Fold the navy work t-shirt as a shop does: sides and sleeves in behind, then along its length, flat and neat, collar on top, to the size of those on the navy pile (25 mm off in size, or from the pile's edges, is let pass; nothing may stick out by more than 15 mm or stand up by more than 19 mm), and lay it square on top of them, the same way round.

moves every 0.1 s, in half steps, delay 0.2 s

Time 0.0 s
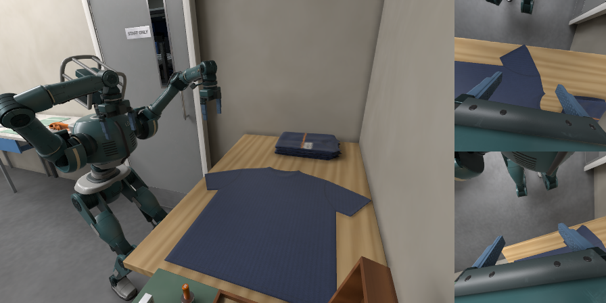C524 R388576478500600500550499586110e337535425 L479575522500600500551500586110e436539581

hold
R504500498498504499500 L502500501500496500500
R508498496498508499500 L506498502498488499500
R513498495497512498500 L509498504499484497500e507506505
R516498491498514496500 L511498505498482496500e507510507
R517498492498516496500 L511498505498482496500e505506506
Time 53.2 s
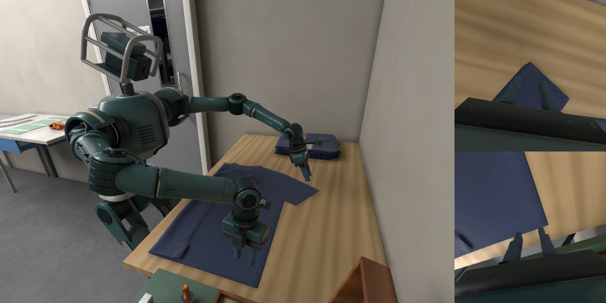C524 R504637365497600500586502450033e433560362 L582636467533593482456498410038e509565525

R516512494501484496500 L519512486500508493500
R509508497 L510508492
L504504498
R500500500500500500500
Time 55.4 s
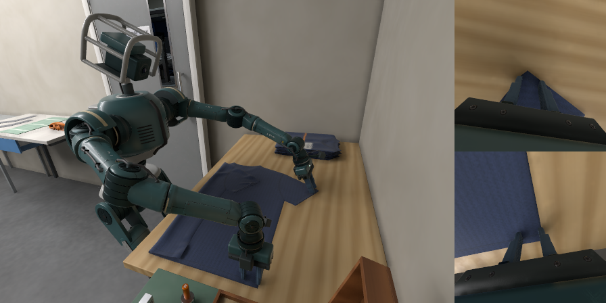C524 R506651362500600500592500460033e436569365 L586649465536591480451500413034e507576515

R497506501500500500493 L499506502500500500496
R496504502
R496504502500500500495 L501508503502500501495
R494506501
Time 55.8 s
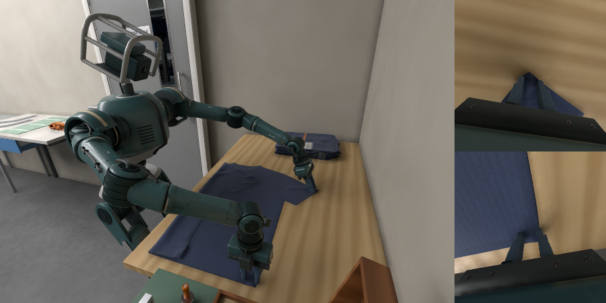C524 R506651363500600500592500460025e436569365 L586649465536591479451500413026e507576516

R496506499500500500496 L500506500502500501496
R494506501
R497506501500500500495 L499508502500500500495
R494506501
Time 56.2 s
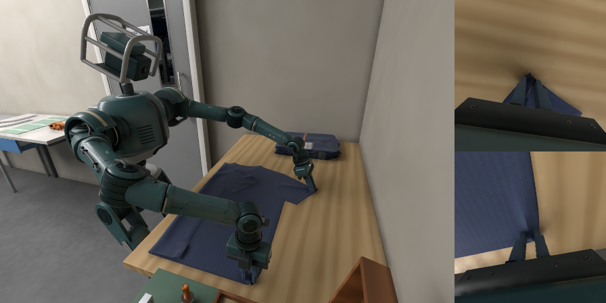C524 R505651363500600500592500460017e435569364 L586649465535591480450500413017e507576515

R496506499500500500497 L501506503502500501497
R496506499
R497506501500500500497e498494499 L500508500502500501497
R494506501
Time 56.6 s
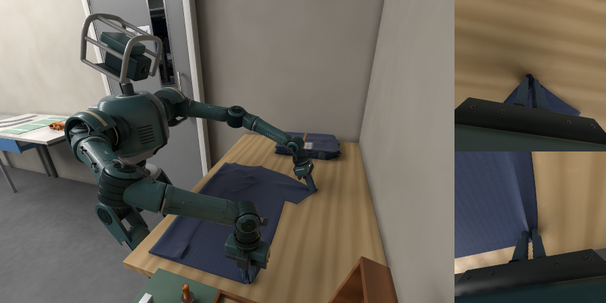C524 R504651363501600500592499460009e434569363 L586649465535591480450500413009e507576515

hold
R494506501
R494506501
hold
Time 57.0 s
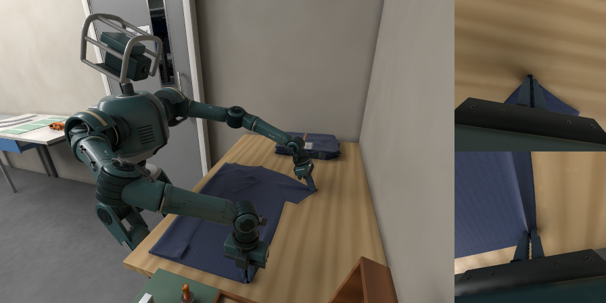C524 R504651363501600500592499460006e434567363 L586649465535591480450500413004e507576515

R497506501
hold
hold
L499506502500500500500
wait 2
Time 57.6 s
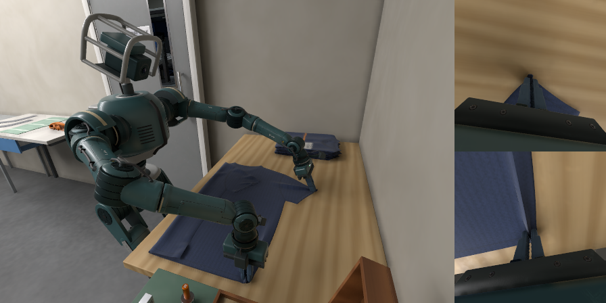C524 R503651364501600500592499460006e433567363 L586649465535591480450500413004e507576515

hold
R497500501 L496492502
R496494502 L495478504
R494490501 L494466505
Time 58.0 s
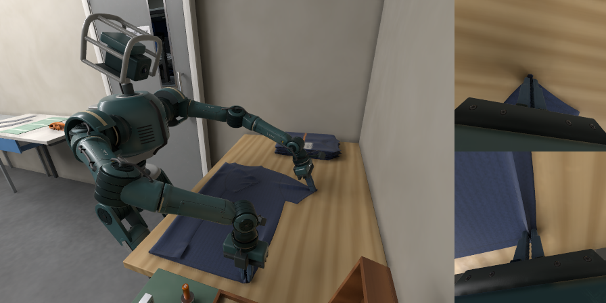C524 R503651364501600500592499460006e433567363 L586649465535591480450500413004e507575517

R496486499498500499500 L492462504
R497484501498500496500 L487462505
R496482502 L484462506
R493484503499500497500 L482462509502502501500
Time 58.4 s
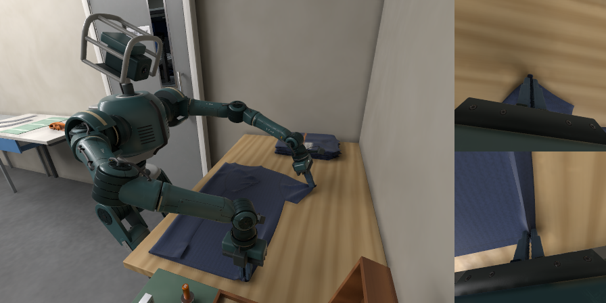C524 R502649364501600499592499460006e432565361 L584642466535591480450500413004e509568523

R493486503498500496500 L479464510
R493486503498500496500 L477466509
R493486503498500496500 L478466511499502502500e500466532
R493486503498500496500 L476466510e498466530
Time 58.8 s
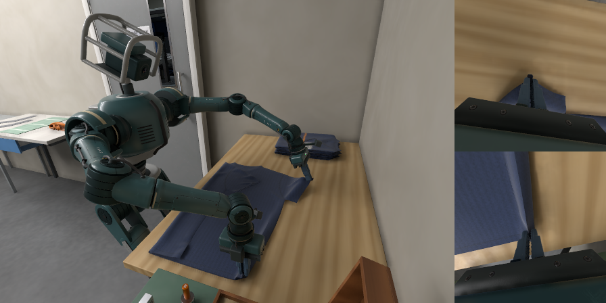C524 R501645365504600498592495460006e429563359 L579633468535592480450501414004e509561530

R492488504498500496500 L475468512e498466528
R492488504498500496500 L473470511502502501500e495470528
R491488503498500496490 L472470512
R491488503499500494500 L470470511
